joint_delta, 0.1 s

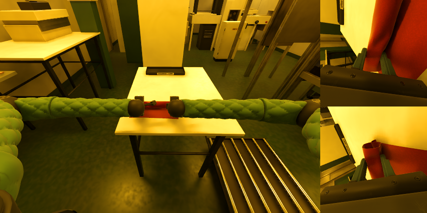R joints 81 28 -99 118 -160 78 1, 762 59 35, 82 15 -56, -55 -11 -83, 36. L joints 72 58 -90 130 16 -82 1, 726 253 35, 81 16 -56, -55 -10 -83, 36. Torso joints 505. Base. Camera 145 19 534, 75 15 -64, 19 -98 0

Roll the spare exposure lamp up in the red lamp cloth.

R500499500499500500500518 L500499500498501501500518 B500500500
